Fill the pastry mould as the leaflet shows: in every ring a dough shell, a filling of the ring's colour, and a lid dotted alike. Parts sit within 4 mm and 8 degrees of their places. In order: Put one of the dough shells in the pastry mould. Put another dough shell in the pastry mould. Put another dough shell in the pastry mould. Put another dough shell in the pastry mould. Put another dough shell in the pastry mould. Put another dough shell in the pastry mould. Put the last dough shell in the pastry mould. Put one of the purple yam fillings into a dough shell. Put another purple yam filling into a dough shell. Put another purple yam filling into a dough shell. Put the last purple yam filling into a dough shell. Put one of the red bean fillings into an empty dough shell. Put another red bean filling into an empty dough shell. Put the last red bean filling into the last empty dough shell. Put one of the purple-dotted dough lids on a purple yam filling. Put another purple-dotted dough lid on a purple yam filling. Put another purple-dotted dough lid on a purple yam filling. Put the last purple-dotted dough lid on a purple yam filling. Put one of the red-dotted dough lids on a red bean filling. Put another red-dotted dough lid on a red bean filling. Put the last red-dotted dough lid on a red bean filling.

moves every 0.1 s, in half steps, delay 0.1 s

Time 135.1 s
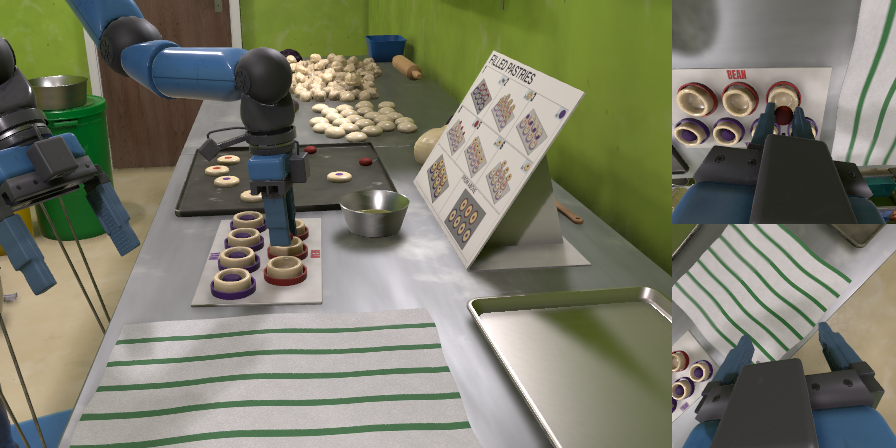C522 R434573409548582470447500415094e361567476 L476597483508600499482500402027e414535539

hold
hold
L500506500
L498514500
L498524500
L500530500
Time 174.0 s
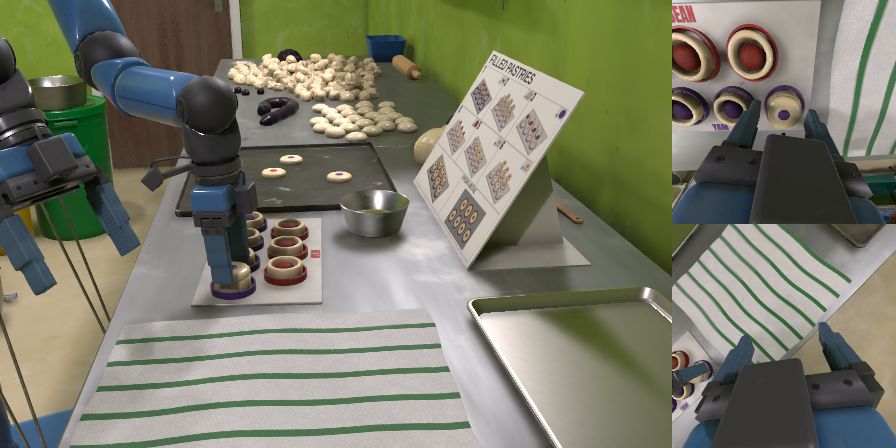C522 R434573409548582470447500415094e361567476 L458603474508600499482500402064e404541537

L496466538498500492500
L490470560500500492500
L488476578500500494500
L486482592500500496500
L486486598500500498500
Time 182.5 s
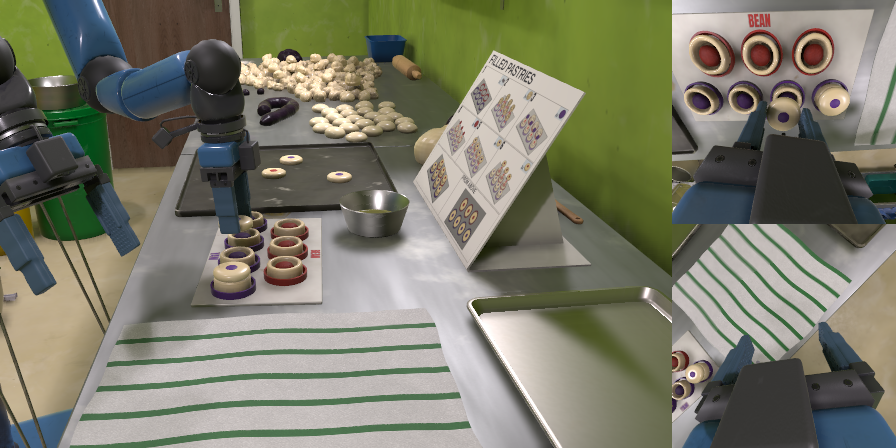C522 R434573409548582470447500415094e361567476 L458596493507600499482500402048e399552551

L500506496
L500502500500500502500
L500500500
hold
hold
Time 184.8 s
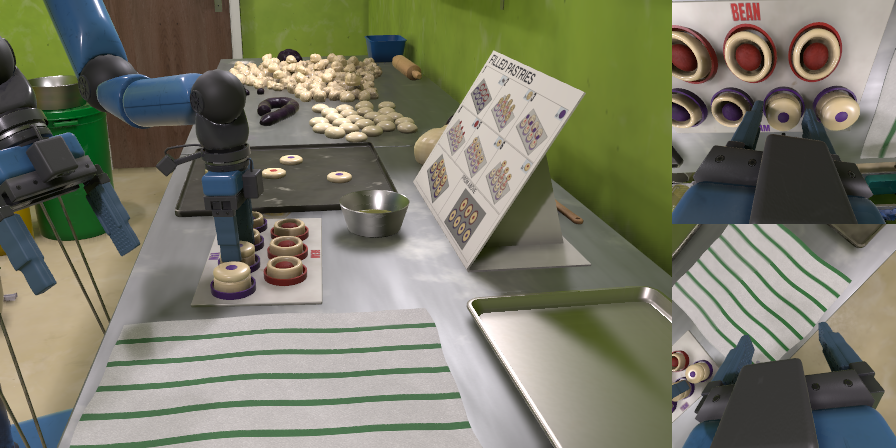C522 R434573409548582470447500415094e361567476 L458606493506600499482500402065e399552551

hold
L500492500
L500482502
L502472510
L508466526
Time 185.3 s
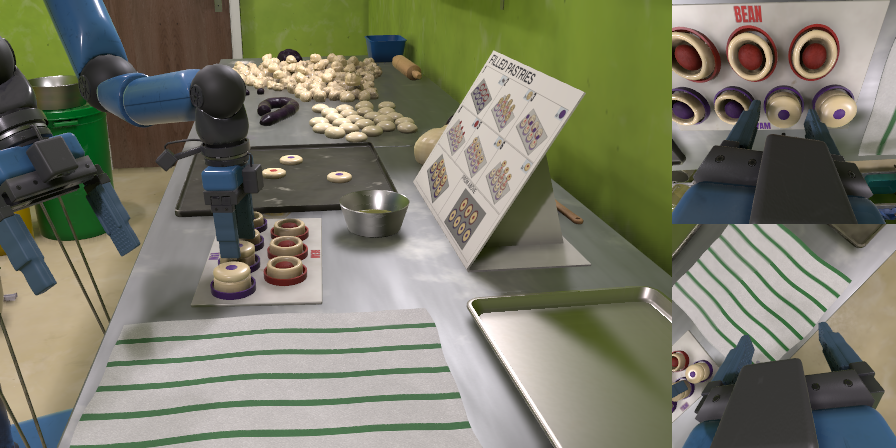C522 R434573409548582470447500415094e361567476 L458603493506600499482500402065e399552551

L518466548
L524474568500500500500
L528480582
L534482592
L536486596
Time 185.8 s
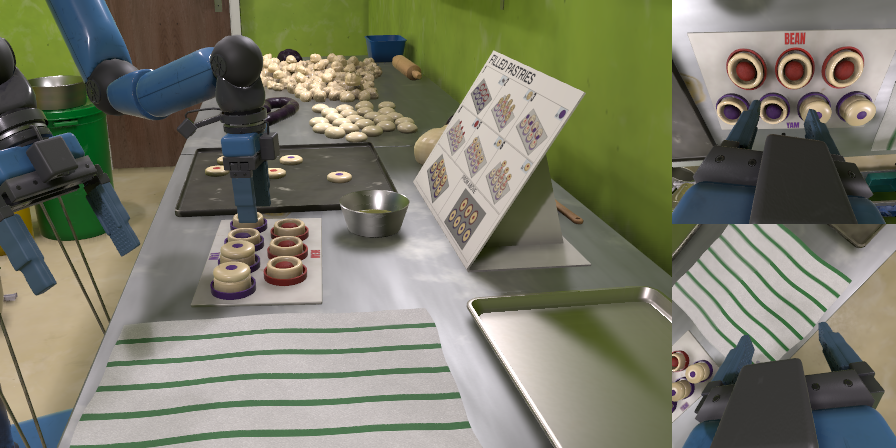C522 R434573409548582470447500415094e361567476 L465595513506600498482500402065e400556560

L534488598
L534492598500500498500
L536494596
L536496596
L536496598
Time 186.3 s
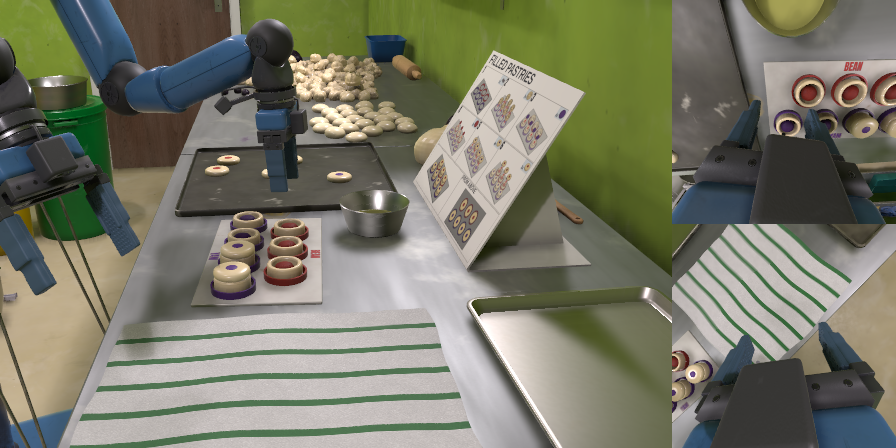C522 R434573409548582470447500415094e361567476 L475593537507600498481499402065e401558569

L534498598
L534500598
L536500596
L536502596
L536504598
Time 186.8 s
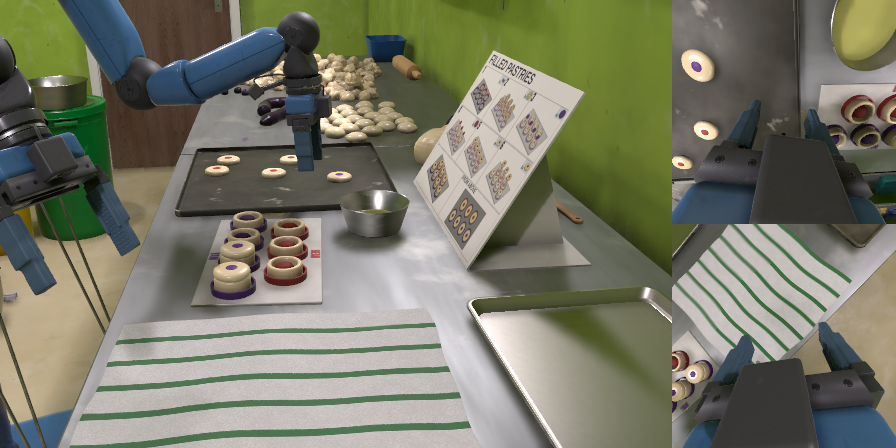C522 R434573409548582470447500415094e361567476 L485593564507600498482499402065e405557579

L534508598
L534508592
L530510582
L524512570
L520514558
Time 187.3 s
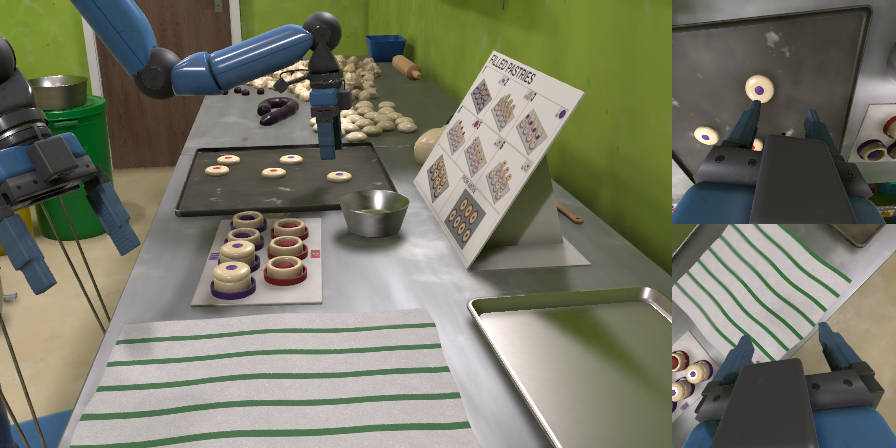C522 R434573409548582470447500415094e361567476 L494595589507600498482499402065e411554588

L516514542
L510512526
L504510514
L502508506
hold
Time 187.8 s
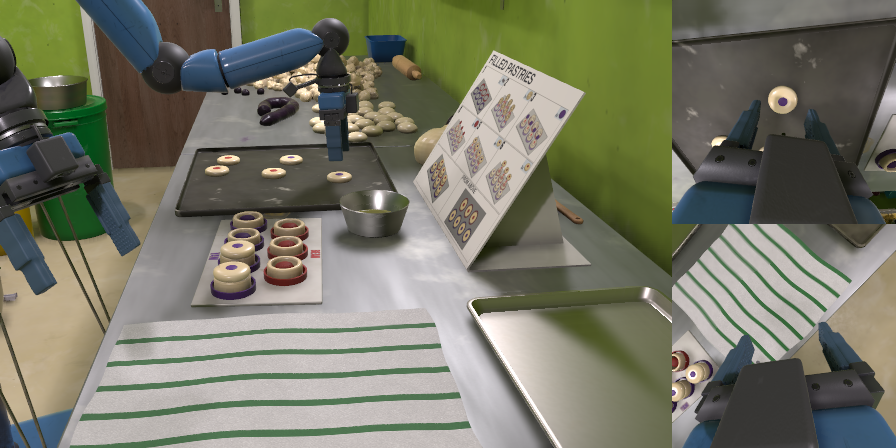C522 R434573409548582470447500415094e361567476 L497599598507600498482500402065e414552592

hold
L500500500
hold
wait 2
L500510502
L500524502
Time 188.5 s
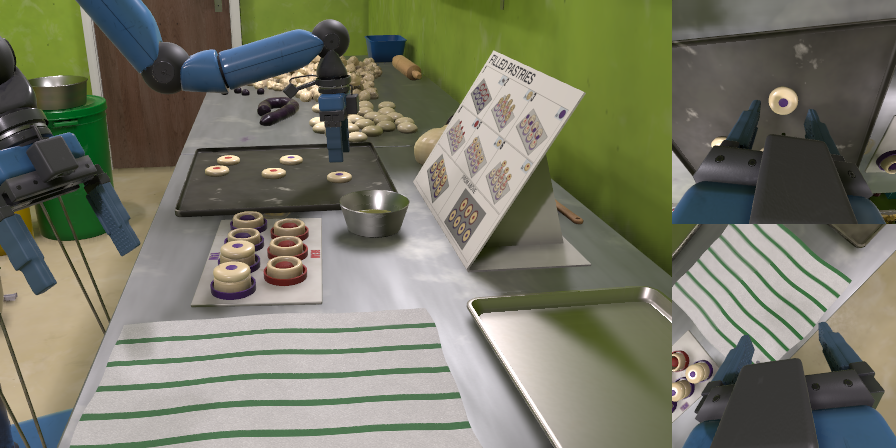C522 R434573409548582470447500415094e361567476 L497600598507600499482500402065e414552592

L498538500
L498544500
L500536500
L500524500
L500516500
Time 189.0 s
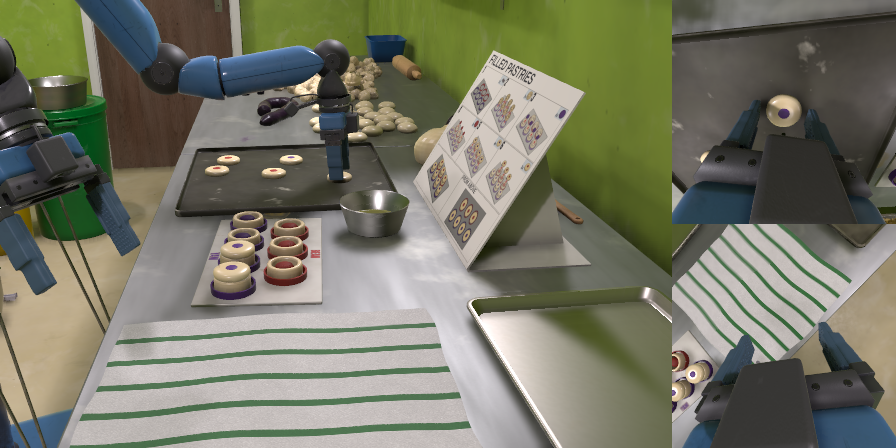C522 R434573409548582470447500415094e361567476 L497609598507600499482500402065e414553592

L498510500
hold
hold
hold
L500500500500498500483
hold
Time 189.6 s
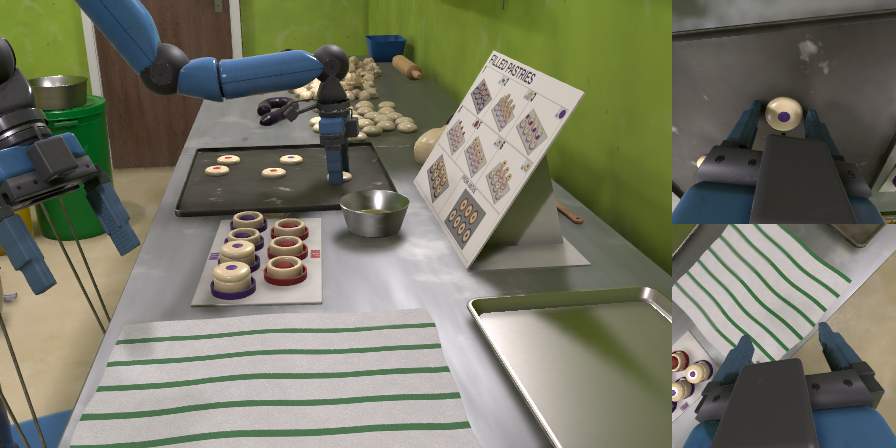C522 R434573409548582470447500415094e361567476 L497611598507600499482500402065e413553592

hold
hold
hold
hold
L500498500
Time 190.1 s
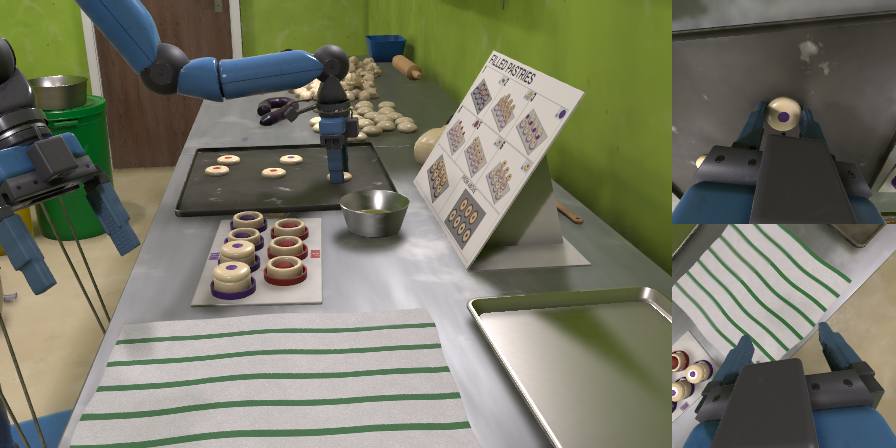C522 R434573409548582470447500415094e361567476 L497611598507600499482500402048e413553592

hold
L500496500
L500494500
L500494500
L500494500
L500492500
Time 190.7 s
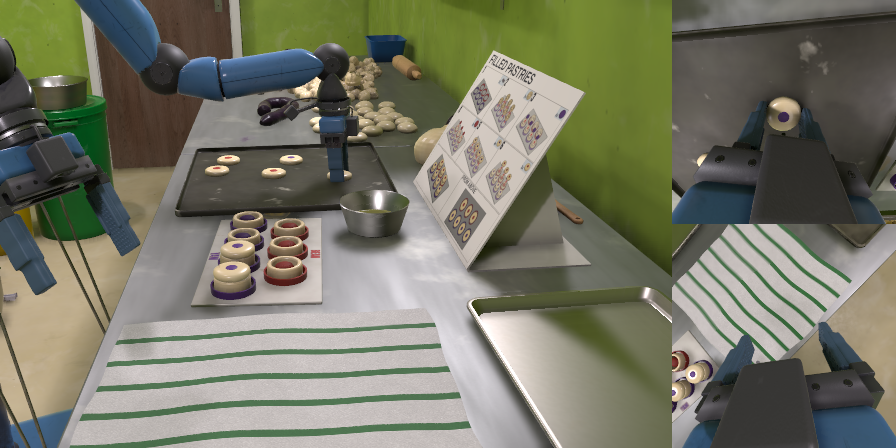C522 R434573409548582470447500415094e361567476 L497610598507600499482500402048e413553592

hold
hold
L500488500
L498476498
L492466486
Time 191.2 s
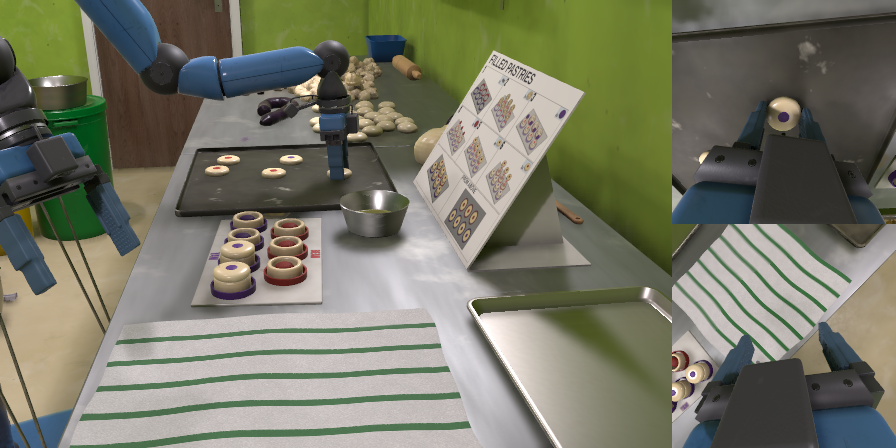C522 R434573409548582470447500415094e361567476 L497608598507600499482500402048e413553592

L486460472
L480458452
L472462436
L464470424
L462476416
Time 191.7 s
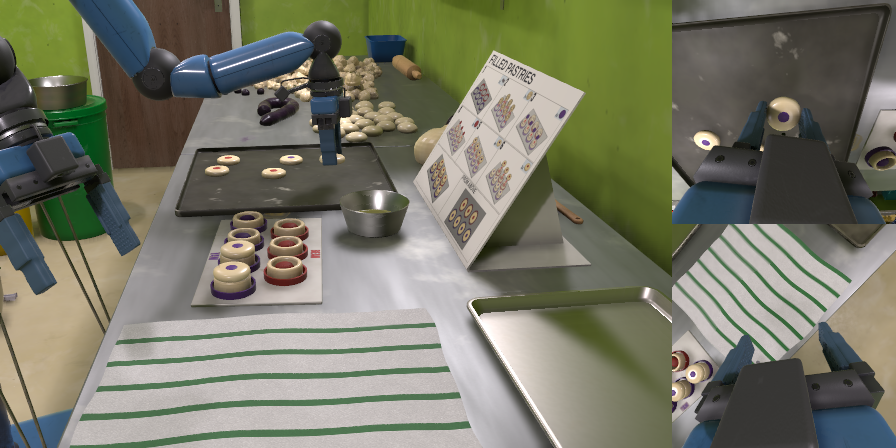C522 R434573409548582470447500415094e361567476 L492597586507600499483500402048e408556586

L460482410
L460484410
L458488410
L458490410
L460494410
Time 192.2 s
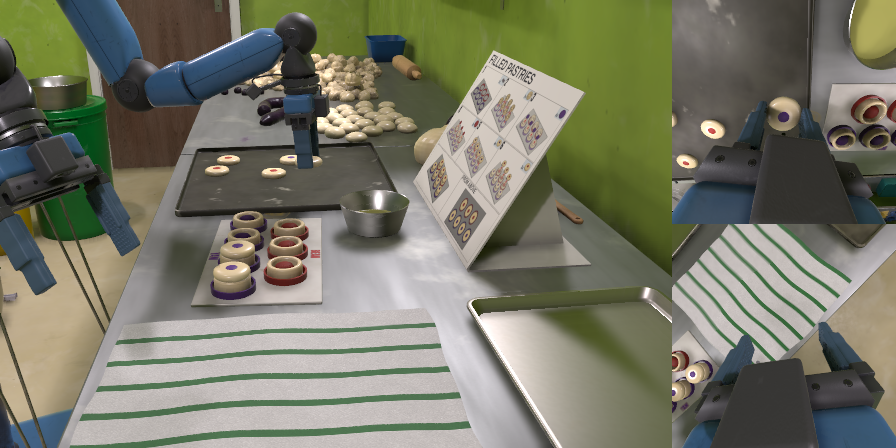C522 R434573409548582470447500415094e361567476 L480593561507600499483500402048e401559578

L460494410
L458498410
L458500410
L460502410
L460504412500502500500
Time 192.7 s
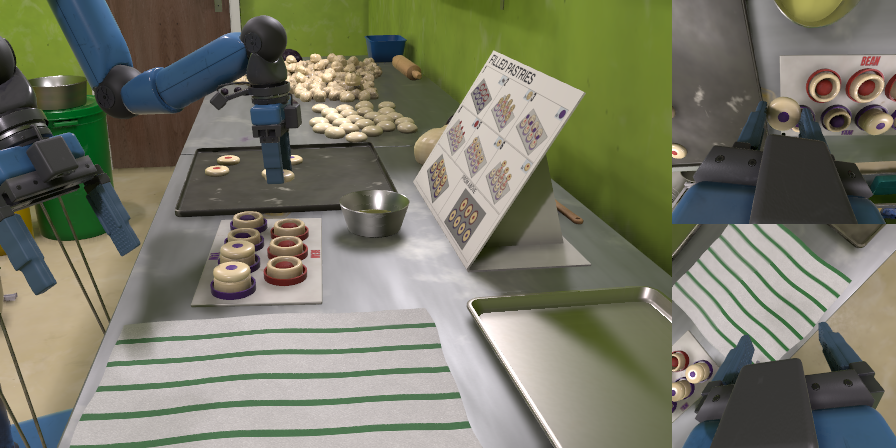C522 R434573409548582470447500415094e361567476 L470592539507600499483500402048e397560572

L462506418
L466508428
L474510442
L480512454
L486512468
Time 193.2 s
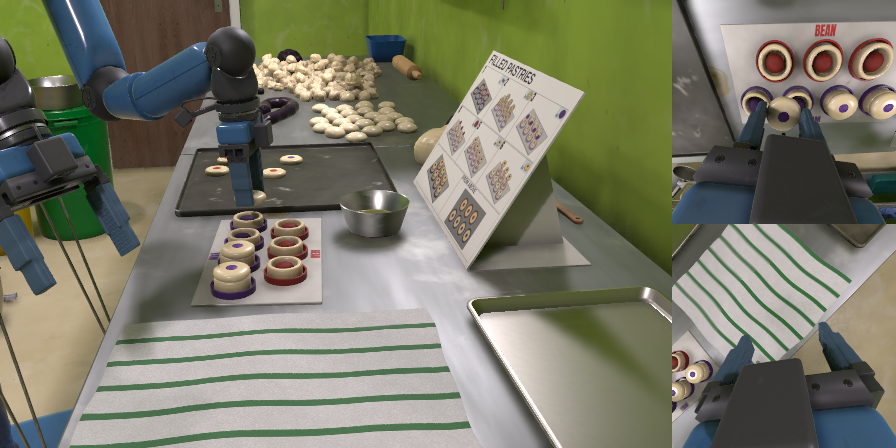C522 R434573409548582470447500415094e361567476 L459595516507600499482501402048e394559563

L492510480
L496508490
L498504496
L498502500
hold
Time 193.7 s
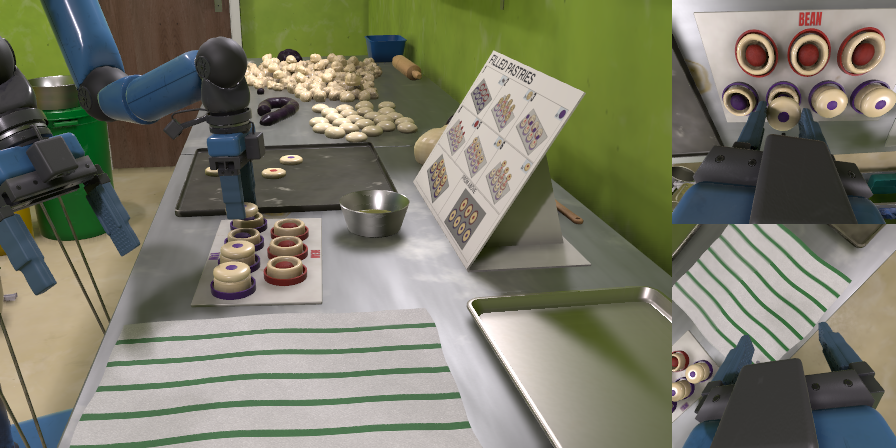C522 R434573409548582470447500415094e361567476 L458597512507600499482500402048e394559562

hold
hold
hold
L502506500
L502514500
L500524500500500502500
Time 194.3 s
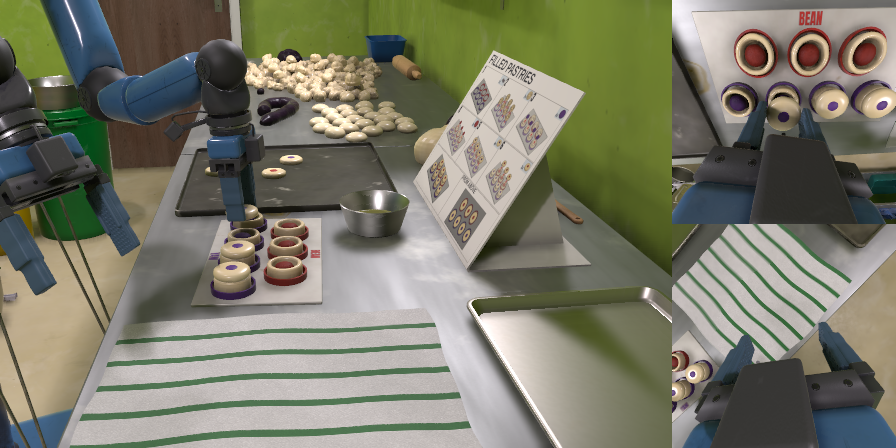C522 R434573409548582470447500415094e361567476 L458599512507600499482500402048e394559563

L500528500
L500522500
L498516500
L500512500
L500508500
